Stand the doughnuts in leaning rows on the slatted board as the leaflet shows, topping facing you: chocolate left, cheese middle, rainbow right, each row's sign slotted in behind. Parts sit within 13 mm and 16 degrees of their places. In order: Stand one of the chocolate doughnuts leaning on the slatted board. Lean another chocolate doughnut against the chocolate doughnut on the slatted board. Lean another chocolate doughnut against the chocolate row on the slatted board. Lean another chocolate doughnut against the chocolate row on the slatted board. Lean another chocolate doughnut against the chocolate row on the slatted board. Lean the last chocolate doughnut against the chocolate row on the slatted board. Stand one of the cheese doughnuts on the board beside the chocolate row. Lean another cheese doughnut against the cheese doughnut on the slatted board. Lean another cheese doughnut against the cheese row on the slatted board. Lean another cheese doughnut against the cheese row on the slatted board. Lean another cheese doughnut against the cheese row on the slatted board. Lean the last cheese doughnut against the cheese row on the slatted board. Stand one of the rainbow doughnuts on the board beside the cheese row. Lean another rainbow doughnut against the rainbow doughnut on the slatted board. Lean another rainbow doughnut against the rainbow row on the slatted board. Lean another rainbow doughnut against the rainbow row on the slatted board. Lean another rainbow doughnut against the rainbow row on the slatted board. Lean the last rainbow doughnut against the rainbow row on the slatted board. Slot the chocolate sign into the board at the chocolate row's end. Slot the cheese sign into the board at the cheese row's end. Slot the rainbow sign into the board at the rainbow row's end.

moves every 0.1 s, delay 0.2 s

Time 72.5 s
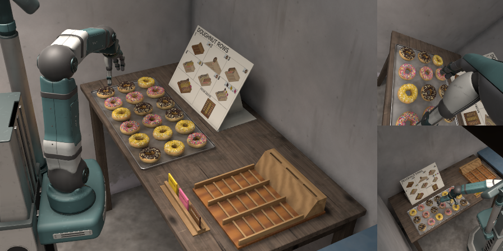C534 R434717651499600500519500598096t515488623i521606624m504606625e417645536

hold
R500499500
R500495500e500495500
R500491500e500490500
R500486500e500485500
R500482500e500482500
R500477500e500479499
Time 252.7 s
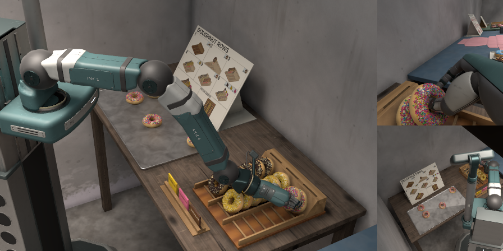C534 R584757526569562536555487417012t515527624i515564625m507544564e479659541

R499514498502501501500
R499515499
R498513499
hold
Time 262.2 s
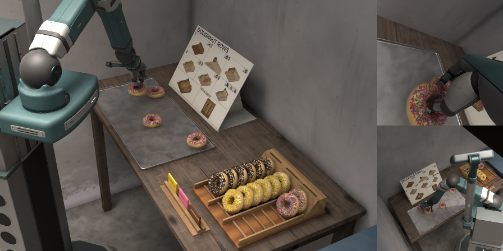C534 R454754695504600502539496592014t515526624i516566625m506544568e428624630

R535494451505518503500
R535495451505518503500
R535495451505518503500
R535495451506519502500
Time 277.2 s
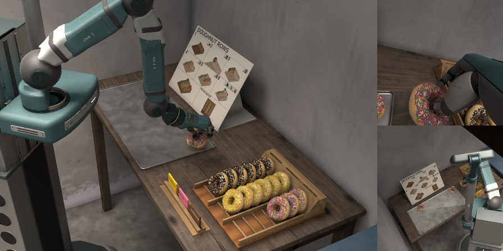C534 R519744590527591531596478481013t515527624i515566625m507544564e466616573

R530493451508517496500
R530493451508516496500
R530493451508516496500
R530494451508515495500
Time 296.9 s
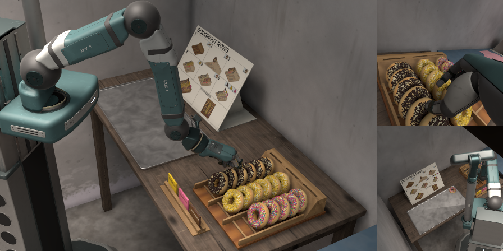C534 R536748561533591527588481457021t516522624i515572626m506543574e471622557

R490503541491484503500
R490502540491484503500
R490502540491484503500
R490502540491484503500
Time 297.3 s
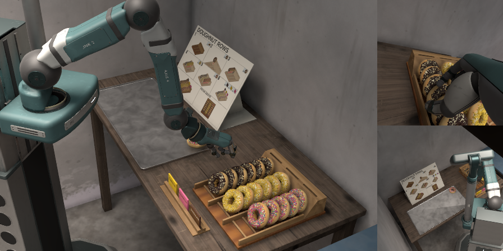C534 R531750579522596520597481484021t516522624i515572626m506543574e470620567

R490502540491484502500
R489502539492484502500
R489503539492484502500
R489502539492483501500
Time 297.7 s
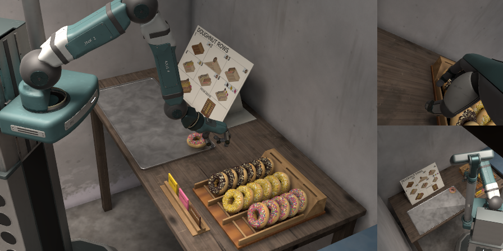C534 R527751593516598513598483507021t516522624i515572626m506543574e468619576

R489502539492483501500
R489502539492483501500
R489503539492483501500
R489503539492483500500
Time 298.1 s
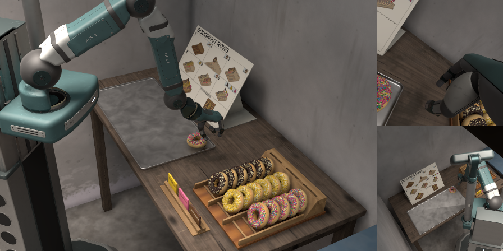C534 R522752610512599503593488535021t516522624i515572626m506543574e466619584

R489502537492484500500
R490502535493485500500
R491502529494488500500
R493502522496491500500
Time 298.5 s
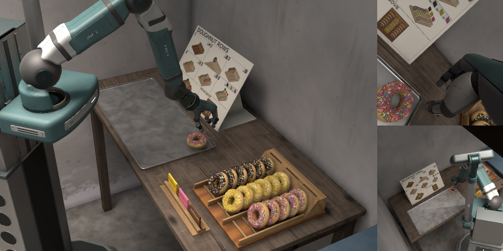C534 R519753624512599494583493556021t516522624i515572626m506543574e463620593

R495501512498495500500
hold
hold
R500500501
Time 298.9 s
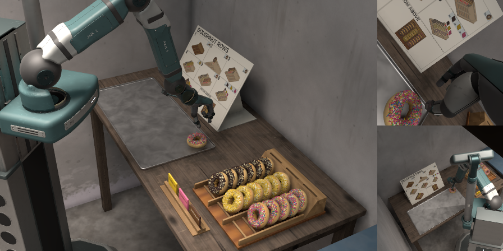C534 R517753628513599492579495561021t516522624i515572626m506543574e461620596

R500502501
R498511501500499500500
R497521501
R496530502
R496534502
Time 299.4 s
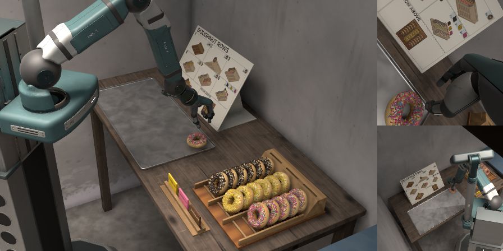C534 R516756628513599492579495562021t516522624i515572626m506543574e463624597

R497530501
R499522500
R500511500
hold
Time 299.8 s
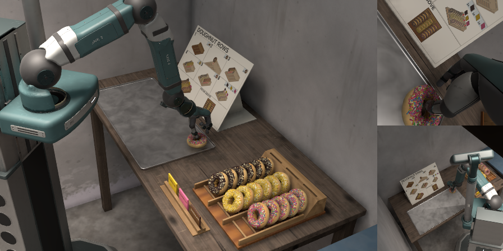C534 R515769629513599492578495562021t516522624i515572626m506543574e467634600

hold
hold
Rt500504500i500493499
hold
Rt500504500i500494500
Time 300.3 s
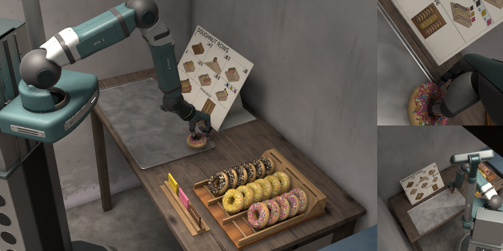C534 R515771629513599493578495562020t516522624i515572626m506543574e467635600

Rt500499500i500501500
Rt500503499i501497499m500500499
Rt500504499i501496499m500500497
R500494499t500505499i500495499
R500482498m500500497
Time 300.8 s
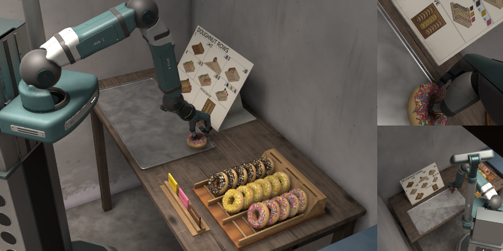C534 R515771629513599493578495562015t516525624i516567625m506543574e467635600

R502470492501503500500m500500497
R505463483503508500500m500500497
R508466473505512501500t500505499m500500497
R510476466507515501500i501496499m500500497
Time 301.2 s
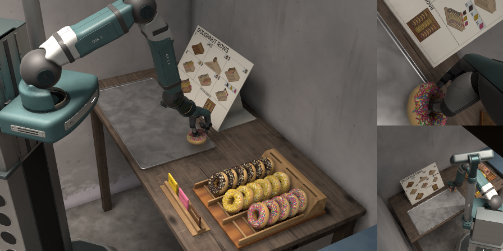C534 R516762627513599493580494560015t516525624i515566625m507543570e464626596

R512485462508517501500t500506499i501495499
R513489460508517500500m500501498
R512491460508517500500m500501498
R511492460508517500500
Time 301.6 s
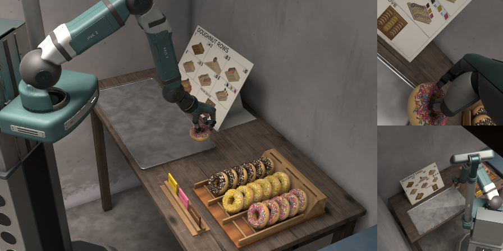C534 R521752611511599502592489537014t516526624i516566625m507544566e465619587

R512493460508517500500i500494499
R512493459508517499500
R512493459508517499500
R511493459508517499500
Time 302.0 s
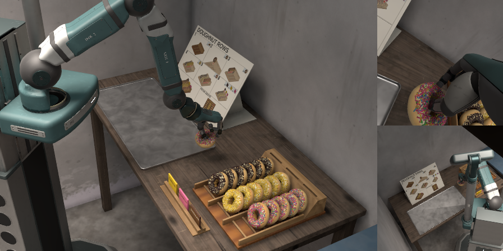C534 R525749596513598511598486512014t515526624i515566625m507544565e466617577

R511493459508517498500
R511493459509517498500
R511493459509517498500
R511493458509517498500
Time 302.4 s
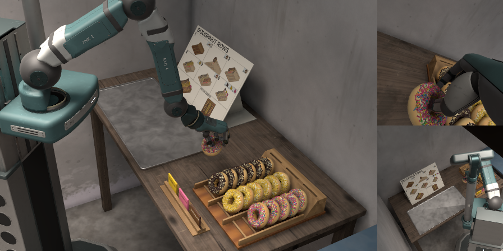C534 R530746580519596520598484485014t515526624i515565625m507544565e467616568

R511493458508516497500t500507499i501494499
R511493457508516497500
R511493457509516497500
R511492457509517496500
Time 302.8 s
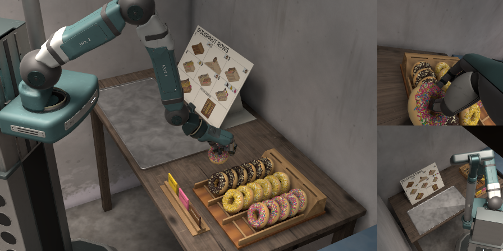C534 R535743564528592526591484461014t515526624i515566625m507544565e467616559

R511492457509516496500
R511493456509516495500
R511493456509516495500
R511493455509516495500
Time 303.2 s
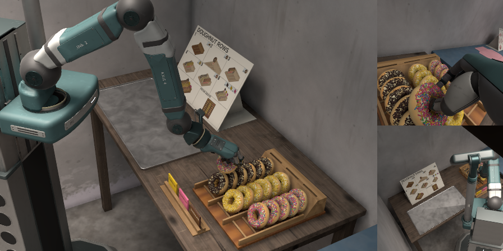C534 R540740547540587531578486439013t515527624i515566626m507544565e467617550

R511495455509515495500
R511499455509515494500
R510508456509515494500
R510518458509514494500
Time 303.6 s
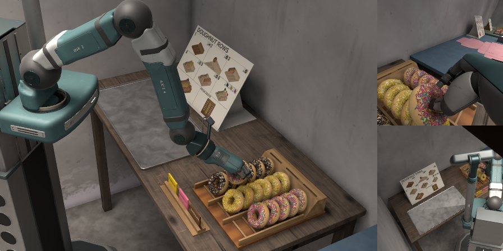C534 R546738529553579532561490422013t515527624i515566626m507544565e467619542

R509527463507512495500
R507533469506509495500
R504533476504507496500
R502529483503505497500
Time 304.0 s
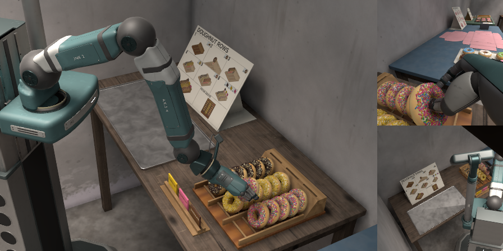C534 R550746516563572531548495412013t515527624i515566626m507544565e471632534

R501519489
R500509495
R499502498500500500500
hold
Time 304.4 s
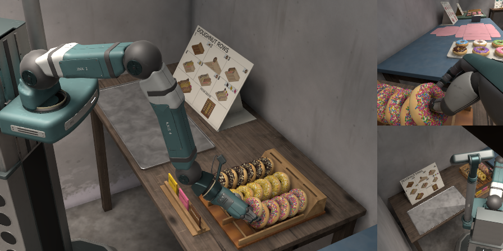C534 R552756510567568529542497409013t515527624i515566626m507544565e473641531

hold
R500505499
R499511498501501500500
R498515498
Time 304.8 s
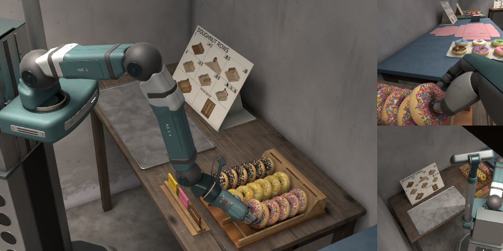C534 R551756509567568529542497409013t515527624i515566626m507544565e473642531

R498515498
R499514499
R499512499
R499507499
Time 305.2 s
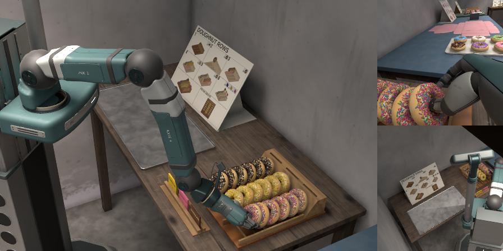C534 R551762509567568529541498409013t515527624i515566625m507544565e474647530

hold
R499500500500500500500
hold
R500500500t500504499i501495498
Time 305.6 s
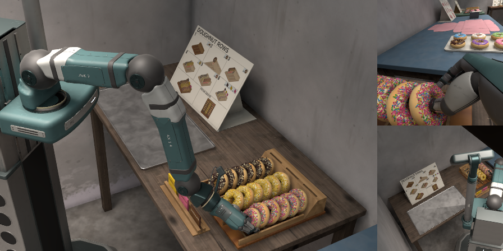C534 R551764509567568529541498409013t515527624i515566626m507544565e474649530

Rt500501500i500498500
Rt500499500i500501500
Rt500497500i500504500
Rt500495500i500505500
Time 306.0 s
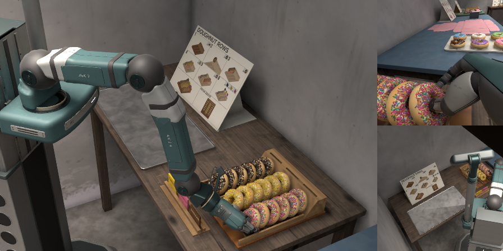C534 R551764509567568529541498409014t515526624i515566626m507544565e474649530

Rt500496500i500504500
Rt500499500i500503500m500500501
Rm500500502
R499499499m500499504
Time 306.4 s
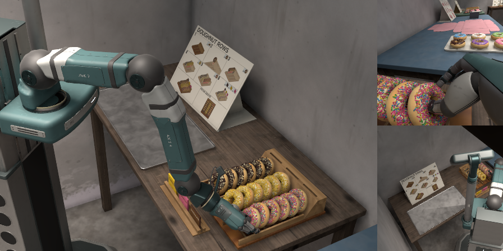C534 R551764509567568529541498409021t515522624i515571625m507544565e474649530

R492494496500501500500m500499505
R486487493499502500500m500500506
R483478494497500501500t500499500
R485471497494497503500m500500503
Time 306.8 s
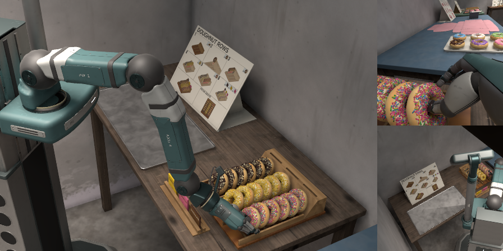C534 R548762507568568528540497408020t515523624i515572625m507543570e473646529

R489469502490494505500
R492472506487491506500m499500501
R494476508486489507500
R495477509486489507500m500500501
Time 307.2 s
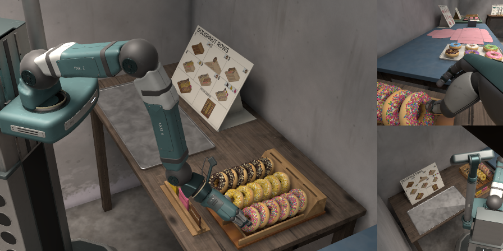C534 R543752507563574524545490412021t515522624i515572625m507543573e469633529

R495477509486489506500m500500501
R496477509486489506500
R496479509487490506500
R496482508489491505500
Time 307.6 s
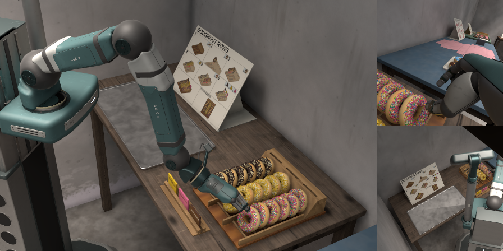C534 R540741510551585515562476425021t515522624i515572625m506543574e465622532

R496486506491493504500
R498489505493494503500
R499494503
R500498501499499501500
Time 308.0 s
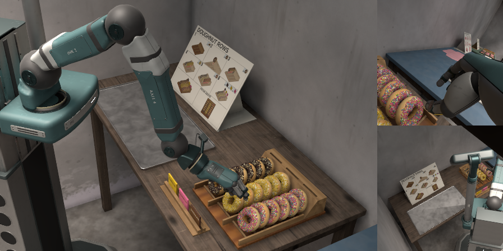C534 R538735512545589509571471436021t515522624i515572625m506543574e462616535

hold
hold
hold
hold
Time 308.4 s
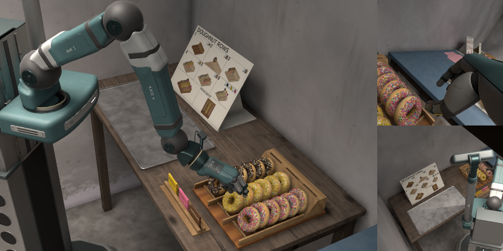C534 R538735512544590508572471437021t515522624i515572625m506543574e462615535

R501500500
hold
R501500501
hold
R500500500
hold
Ri500501501m500500501
Rt500492502i501510502m500501512
Rt500480502i502518502m499510532
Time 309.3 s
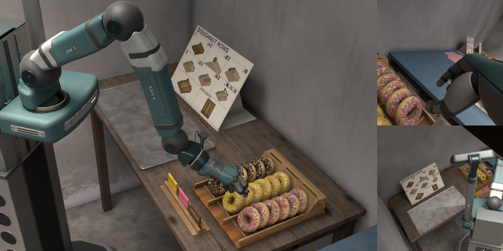C534 R538735512544590508572471437021t515522624i515573626m506543574e462615535

Rt500472500i502527499m497538547
Rt500474497i505523497m498560537
Ri504515497m499552518
hold
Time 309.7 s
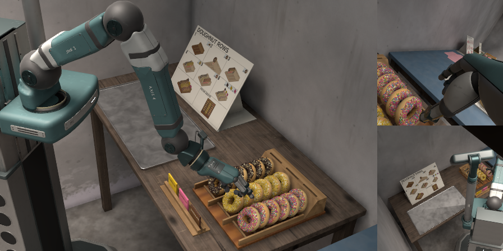C534 R538735512544590508572471437087t515492624i519602625m504588626e462615535

Rm500510499
hold
R500498500
R500491500e500492500
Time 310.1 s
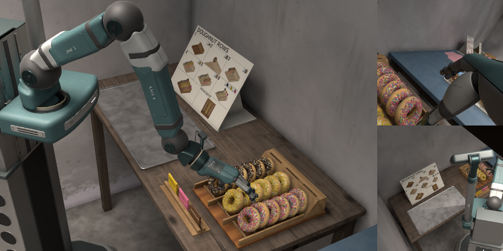C534 R538735512544590508572471437096t515488623i521604625m504605625e462615535

R500483500e500483500
R500476500e499477500
R500475500e498476501
R500476500e499477501
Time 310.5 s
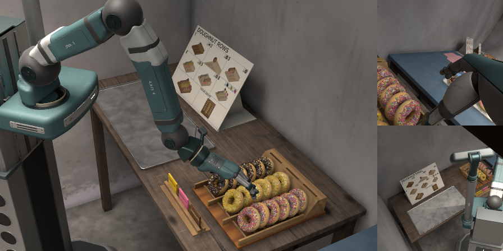C534 R538727512544590508572471437096t515488623i521604625m504606625e461609536

R500478500e500478500
R500483500e503482499
R500491500e504490499
hold
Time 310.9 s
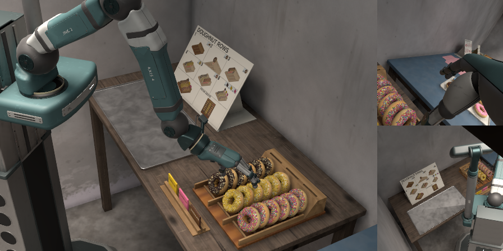C534 R538719512544590508572471437096t515488623i521604625m504606625e461600536

hold
hold
hold
R497502501497498501500t500503501i500497501m500496500
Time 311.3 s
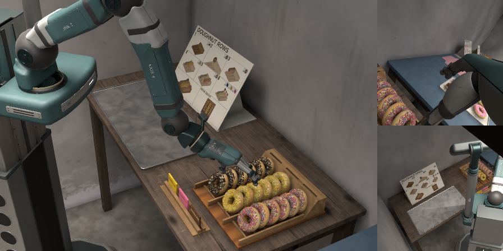C534 R538719512544590508572471437096t515488623i521604625m504606625e462599535

R495505503494495502500t500511501i500488500m500487500
R491509504490493504500
R489512505488491505500t500513500i501491499m500488500
R488513506486490506500t500511500i501490500m500488500
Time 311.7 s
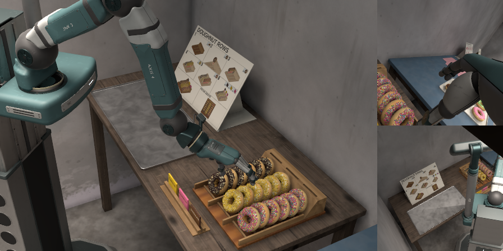C534 R535721513540592502578467446080t515498624i521592625m504594625e462600535

R487514506486489506500t500512500i500487500m500488500
R487514506485489506500t500513500i500488500m500488500
R486514506485489506500t500511500i500488500m500488500
R487514506486489506500t500510500i500488500m500488500
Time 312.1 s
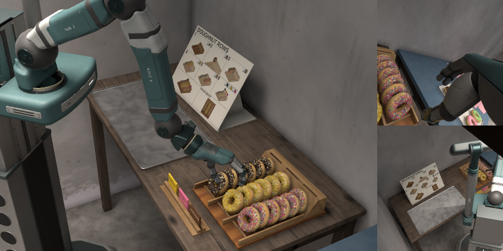C534 R530726515533594490586465464055t515511624i521580625m504581625e464602536

R487514507486489506500t500509500i500488500m500488500
R486515507485489506500t500510500i500495500m500490500
R486515506485488505500t500510500i500495500m500495500
R487514506485489505500t501500500i500498500m500499500
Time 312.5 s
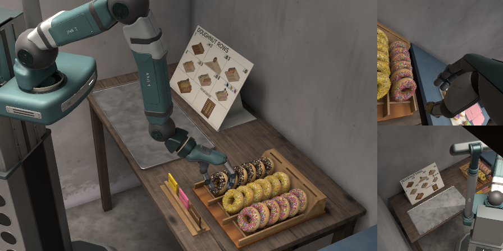C534 R524732517528593475594468486029t515523624i521567625m504567625e466606536

R487515507486489506500t501504499i500493499m500498499
R487514507486489506500t500501500i500499500m500499500
R486515506485488505500t500506499i500498499m500498500
R486515506485488505500t500502500i500502500
